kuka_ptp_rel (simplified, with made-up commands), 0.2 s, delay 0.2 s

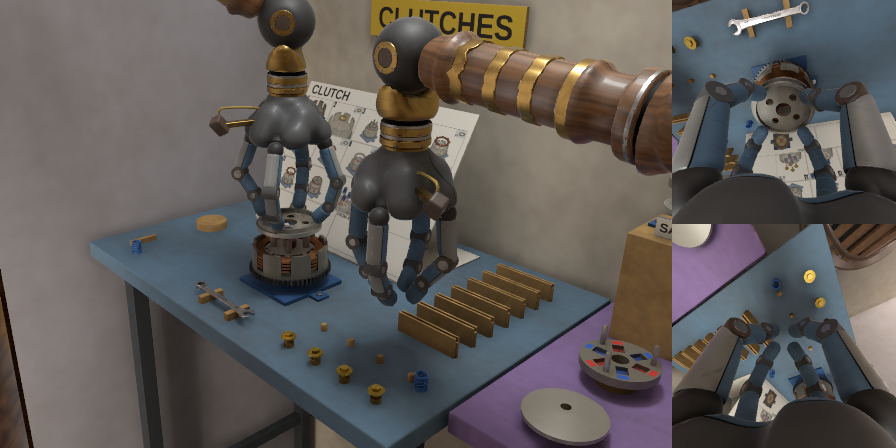R joints 38 51 -99 109 51 -95 -16, 535 -38 933, 0 0 -100, 2 100 0, 24, tips 0 -22 179, 22 0 179, 0 22 178, -22 0 179. L joints 39 90 -124 99 83 -57 -10, 653 212 950, 0 1 -100, -30 96 0, 72, tips 0 44 179, 48 2 180, 2 -48 179, -47 -2 179. Torso joints 515. Base. Camera -146 -354 1307, 80 48 -36, 52 -86 1

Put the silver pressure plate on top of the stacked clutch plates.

R: GRIP(23.9)
L: PTP_REL {A1 -0.22, A2 -0.80, A3 -0.28, A4 -0.88, A5 -0.39, A6 0.24, A7 -0.78}
L: GRIP(57.4)
